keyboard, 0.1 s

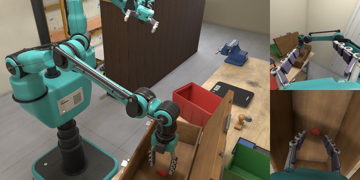R 104 737 577, 0 100 0, 88 0 -47, 63. L 22 348 1030, -19 7 -98, -93 -34 15, 116. Camera 1677, 0 56 83, 100 0 0

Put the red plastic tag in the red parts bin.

R> f6 x5
